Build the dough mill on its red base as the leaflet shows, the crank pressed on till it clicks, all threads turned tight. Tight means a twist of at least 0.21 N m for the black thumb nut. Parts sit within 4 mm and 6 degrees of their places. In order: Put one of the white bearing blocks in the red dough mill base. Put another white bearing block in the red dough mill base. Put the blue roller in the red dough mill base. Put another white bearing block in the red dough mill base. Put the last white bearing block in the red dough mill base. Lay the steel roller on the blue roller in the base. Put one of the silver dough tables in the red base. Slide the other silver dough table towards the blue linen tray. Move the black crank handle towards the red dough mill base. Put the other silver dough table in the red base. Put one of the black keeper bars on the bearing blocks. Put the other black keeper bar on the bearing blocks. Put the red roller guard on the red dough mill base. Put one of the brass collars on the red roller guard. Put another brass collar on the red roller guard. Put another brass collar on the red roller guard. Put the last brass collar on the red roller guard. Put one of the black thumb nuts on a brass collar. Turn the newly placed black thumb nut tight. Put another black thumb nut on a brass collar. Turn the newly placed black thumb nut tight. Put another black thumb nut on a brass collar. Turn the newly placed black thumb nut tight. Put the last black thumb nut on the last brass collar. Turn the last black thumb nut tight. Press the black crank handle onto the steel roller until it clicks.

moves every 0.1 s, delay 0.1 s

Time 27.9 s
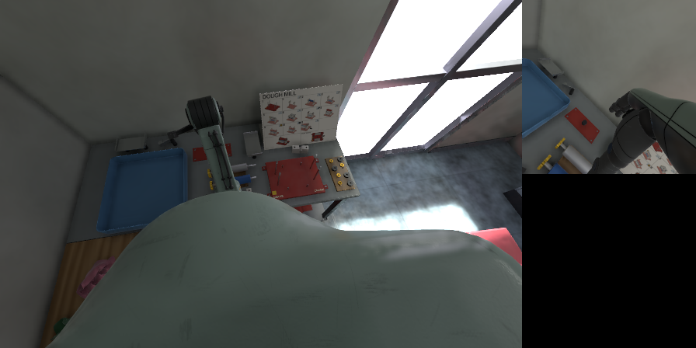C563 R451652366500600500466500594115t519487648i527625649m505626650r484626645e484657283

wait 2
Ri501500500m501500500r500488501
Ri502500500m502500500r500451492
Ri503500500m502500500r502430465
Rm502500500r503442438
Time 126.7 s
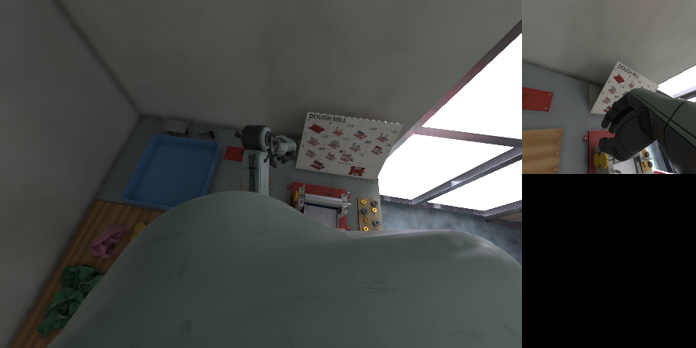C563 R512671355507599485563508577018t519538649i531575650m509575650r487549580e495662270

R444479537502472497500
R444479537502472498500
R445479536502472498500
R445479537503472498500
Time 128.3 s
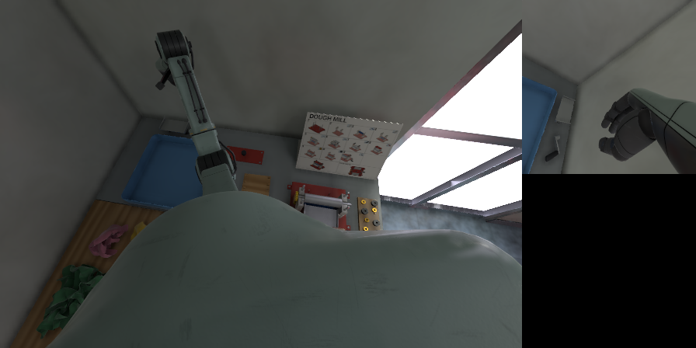C563 R419634420511595529417492556018t519538649i531575650m509575650r487549580e467622323

R468488523504483502500
R472490520503485502500
R473492519503485503500
R475496518502487503500
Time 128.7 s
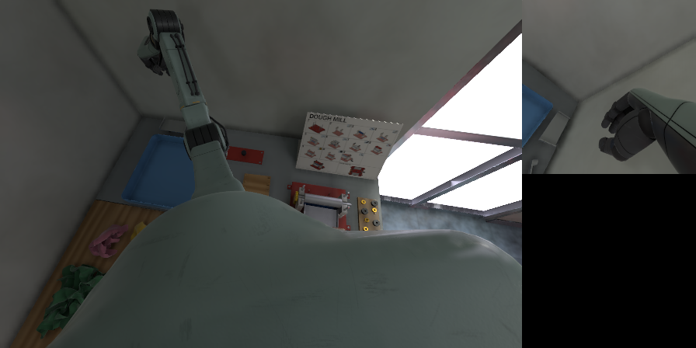C563 R404629430501594534406489532018t519538649i531575650m509575650r487549580e463606332

R480501515502489502500
R488501509
R496500503501498501500
hold
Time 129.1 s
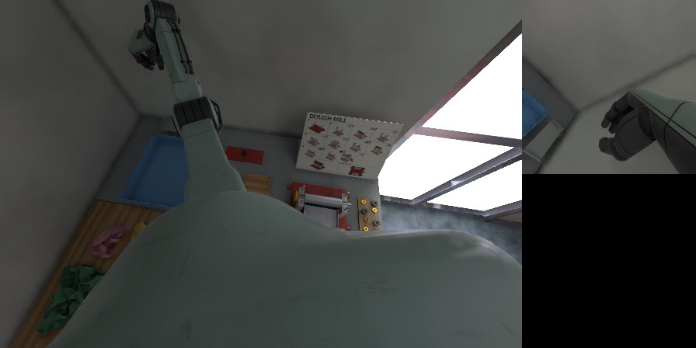C563 R397629435495593536403487520018t519538649i531575650m509575650r487549580e461596335

hold
hold
R500501500
R500502500
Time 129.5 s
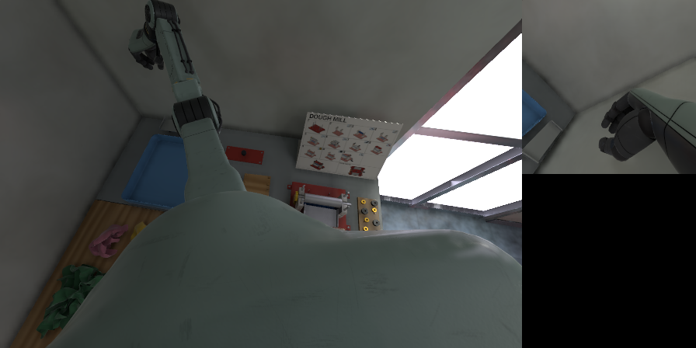C563 R397629435494593536403486519018t519538649i531575650m509575650r487549580e461597335

R500503499e500503500
R500506499e500507500
R500510500e500511500
R500514501e500514501
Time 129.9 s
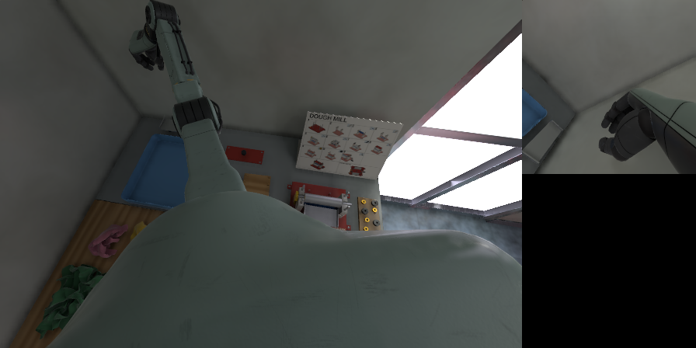C563 R397629435494593536403486519018t519538649i531575650m509575650r487549580e461598335

R500517501e500517500
R500520500e500520500
R500523499e500522500
R500526499e500523499
